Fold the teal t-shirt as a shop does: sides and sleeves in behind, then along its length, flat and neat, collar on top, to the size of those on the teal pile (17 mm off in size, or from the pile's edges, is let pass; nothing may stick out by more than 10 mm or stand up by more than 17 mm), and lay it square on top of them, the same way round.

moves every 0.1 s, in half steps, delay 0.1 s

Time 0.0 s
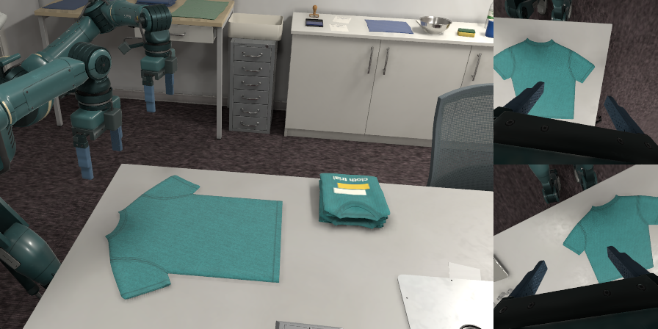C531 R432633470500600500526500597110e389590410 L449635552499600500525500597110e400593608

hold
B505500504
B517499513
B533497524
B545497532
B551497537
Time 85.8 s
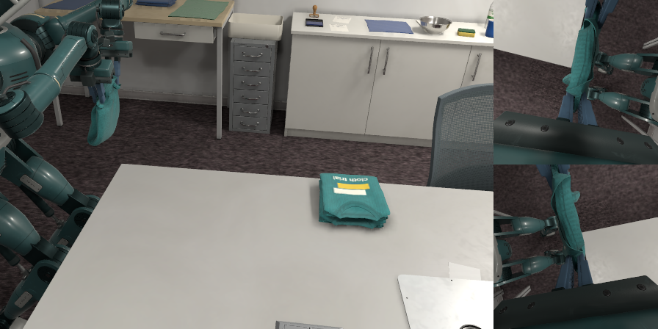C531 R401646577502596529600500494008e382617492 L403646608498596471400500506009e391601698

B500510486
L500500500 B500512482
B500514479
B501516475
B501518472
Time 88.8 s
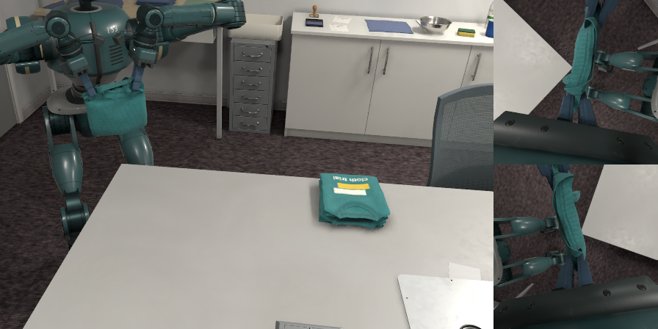C531 R391646589526596512541500409008e308617567 L420646602473596488459500591009e494601655

B502535445
B501534447
B501533448
B501532451
B502531453
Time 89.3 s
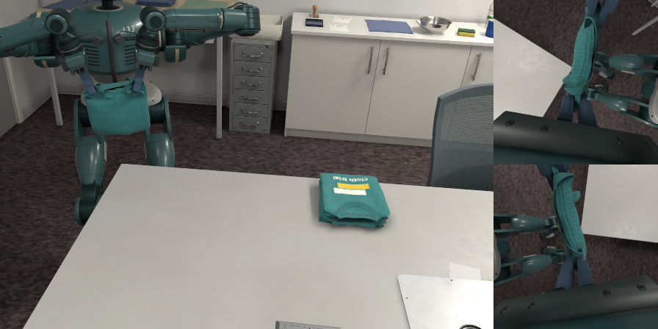C531 R391646593528596506522500402008e305617588 L422646600472596494478500598009e505601636

B501529455
B501527458
B501525461
B501524463
B501522466
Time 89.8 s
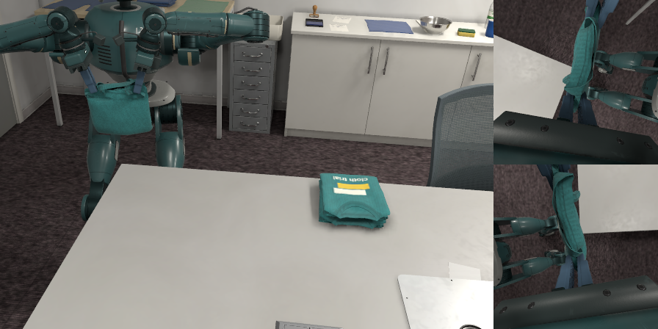C531 R391646595529596502506500400008e305617604 L423646597471596498494500600009e511601620

B500519470
B500517473
B500515476
B501513480
B500511484
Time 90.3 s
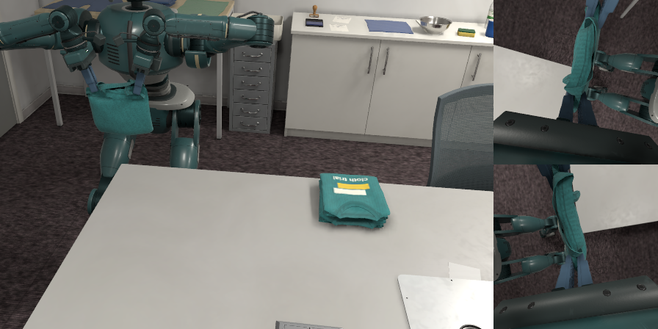C531 R392646596529596499496500400008e307617614 L423646595471596501504500600009e513601609

B500508487
B500506491
B500504495
hold
B500501500
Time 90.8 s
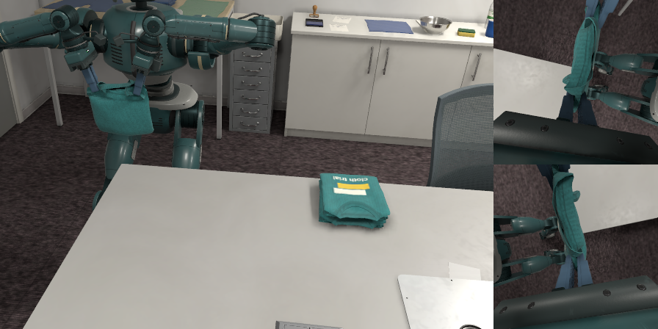C531 R392646597529596498493500400008e308617617 L424646595471596502507500600009e514601606

B500502500
B501505500
B501507500
B501509500
B501511500
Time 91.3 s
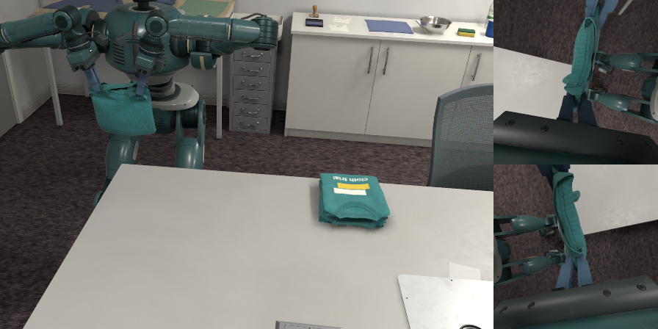C531 R395646596529596498493500400008e311617616 L426646594471596502507500600009e516601606

B501513500
B502515500
B502516500
B502518500
B502520499
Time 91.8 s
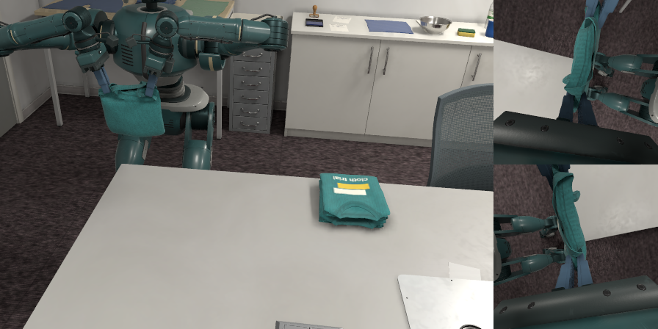C531 R403646594529596498493500400008e319617615 L435646593471596502507500600009e525601604

B502521499
B503523500
B503525501
B503526500
B503528500
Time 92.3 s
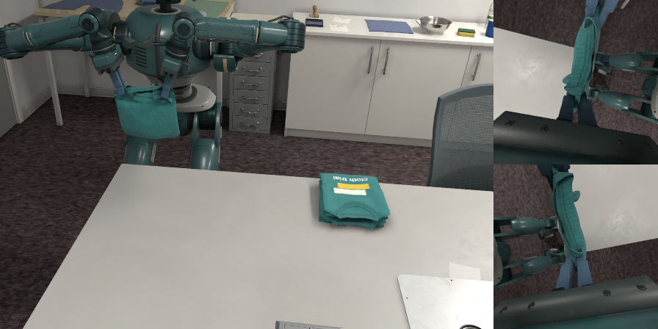C531 R416646592529596498493500400008e332617612 L448646590471596502507500600009e537601601

B503529500
B503530500
B504532500
B504533500
B504534500
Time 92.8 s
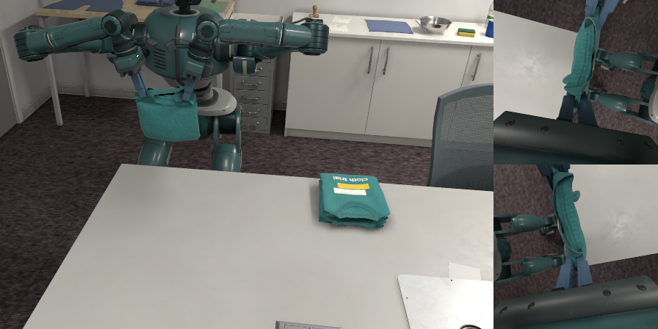C531 R433646588529596498493500400008e349617608 L464646586471596502507500600009e554601598

B504535500
B504535500
B504537500
B504538500
B504538500
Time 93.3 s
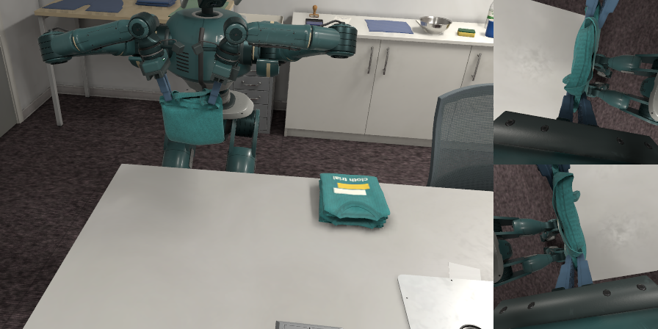C531 R452646584529596498493500400008e368617604 L484646582471596502507500600009e574601594

B504539500
B504539500
B505540500
B505540500
B504541500
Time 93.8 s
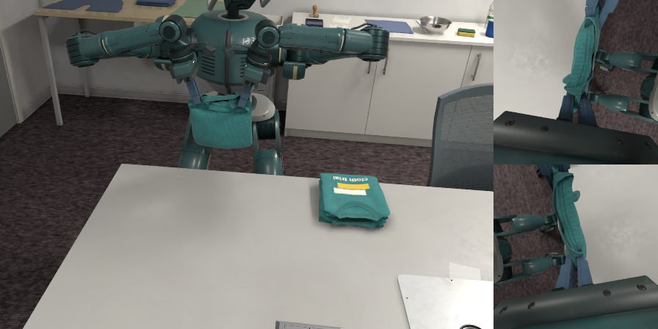C531 R474646580529596498493500400008e390617600 L505646578471596502507500600009e595601589

B504541500
B505540500
B505540499
B504540499
B504539500
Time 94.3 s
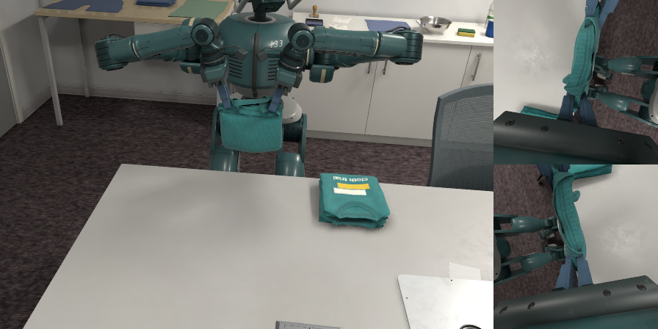C531 R496646575529596498493500400008e412617596 L527646573471596502507500600009e617601585

B504539500
B505539500
B504539500
B504538500
B504537500
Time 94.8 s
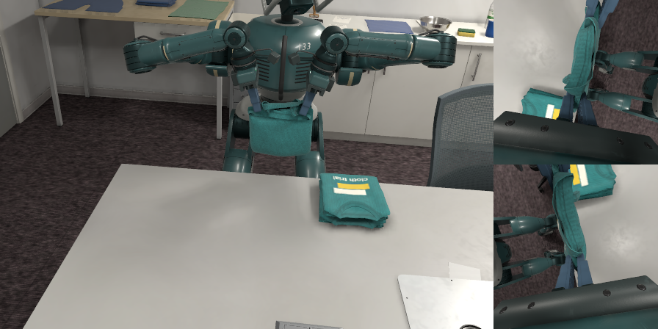C531 R517646571529596498493500400008e433617591 L548646569471596502507500600009e638601580

B504536500
B504535500
B504534500
B504534500
B504533500
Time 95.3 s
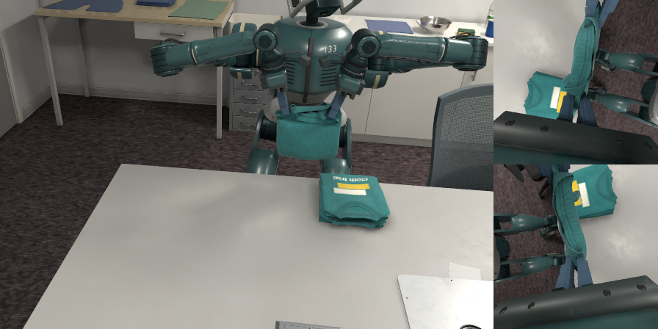C531 R536646567529596498493500400008e452617587 L567646565471596502507500600009e657601576

B503531500
B503529500
B503528500
B503527500
B503525500
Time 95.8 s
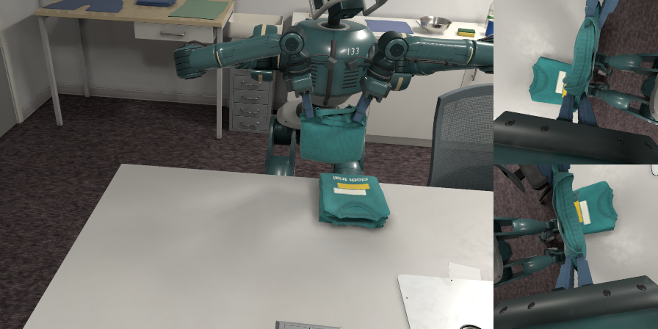C531 R552646564529596498493500400008e468617584 L583646562471596502507500600009e673601573

B503524500
B502522500
B502521500
B502519500
B502517500
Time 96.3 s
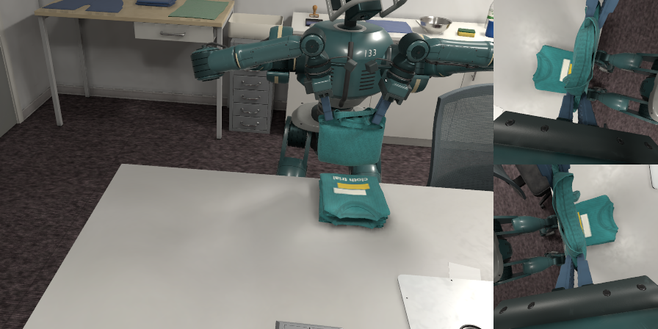C531 R564646561529596498493500400008e479617582 L595646559471596502507500600009e685601571

B502515500
B502513500
B501511500
B501509500
B501508500
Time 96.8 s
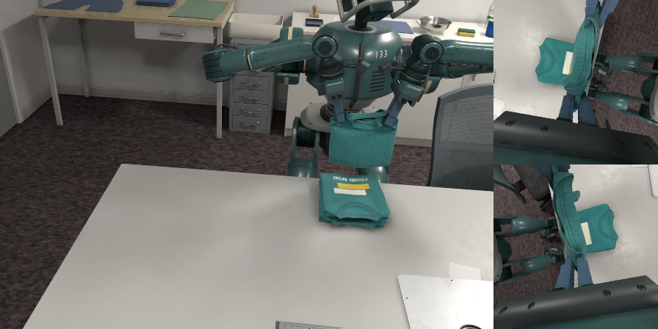C531 R570646560529596498493500400008e486617580 L602646558471596502507500600009e692601569

B501506500
B500504500
hold
hold
hold
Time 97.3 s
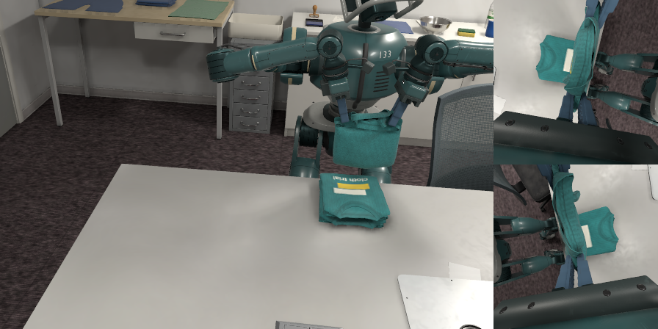C531 R572646560529596498493500400008e488617580 L603646558471596502507500600009e693601569

hold
hold
R497504506 L498504508
R493508513 L494506515500500500500
R494510517502498499500 L493510520502498499500
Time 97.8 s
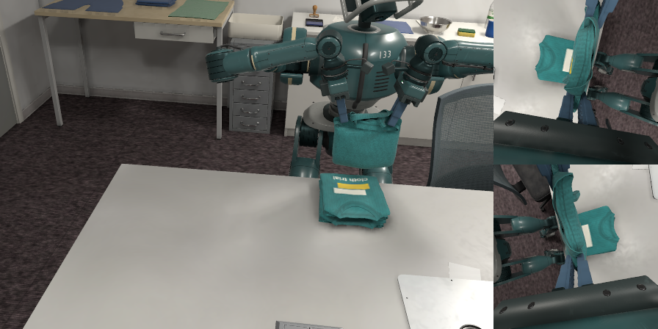C531 R571646561529596498493500400008e487617581 L603647559471596502507500600009e693601569

R491512521 L493512525
R490516524503498501500 L491516525503498501500
R490520524503498501500 L491520525
R493524520504498500500 L494526522503498501500
R494526515 L494526517504498500500
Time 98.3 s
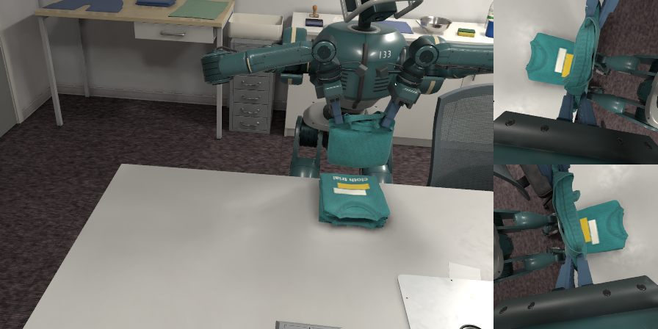C531 R569651567529596501496502400008e484620583 L601652566471596503504498600009e692602568

R495528512504498500500 L494526515
R496526509 L497526511503500501500
R497522506503500501500 L498524508503500501500
R497520504503500501500 L498520505503500501500
R497518499504500500500 L498518501504500500500
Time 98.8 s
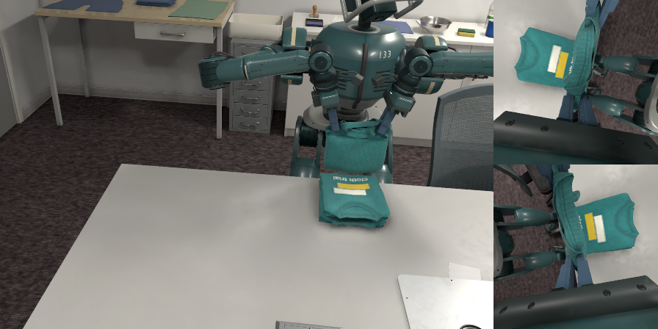C531 R568658569529596504497505400008e482624584 L600659569471595506503495600009e691604566

R498518497506500499500 L498518497506500499500
R499520494509500500500 L498520492509500500500
R500522491509500500500 L500522491509500500500
R499522487509500500500 L499522489509500500500
R498522485509500500500 L498522485510500501500e494514494
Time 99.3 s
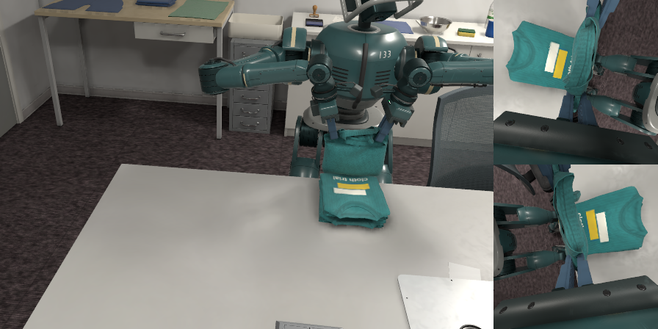C531 R568664567529595511498512401008e482628584 L599664567471595512502488599009e690609564

R499520482512500500500 L498520480512500500500
R499520478512500500500 L499520478512500500500
R499518473512502500500 L500518475512502500500
R498518471512502500500 L498518471512502500500
R497518470512500500500 L497518470512500500500
